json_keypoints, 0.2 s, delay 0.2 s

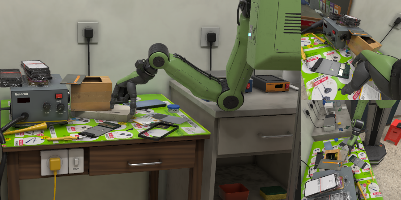R 485 -274 70, 15 17 -97, 70 -71 -1, 56, tips 15 0 125, 15 98 126, 6 43 74, -10 40 66. Camera 461 1363 527, -4 -97 -25, -100 3 3
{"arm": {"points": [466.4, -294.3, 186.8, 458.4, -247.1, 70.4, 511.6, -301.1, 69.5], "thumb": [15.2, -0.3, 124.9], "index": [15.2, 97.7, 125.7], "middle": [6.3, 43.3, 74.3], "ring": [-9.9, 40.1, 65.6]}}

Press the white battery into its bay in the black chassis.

{"arm": {"points": [412.9, -333.3, 188.5, 406.0, -303.4, 69.2, 438.9, -348.4, 69.1], "thumb": [15.2, 12.0, 124.8], "index": [15.3, 83.7, 125.4], "middle": [6.3, 43.3, 74.4], "ring": [-9.9, 40.2, 64.9]}}
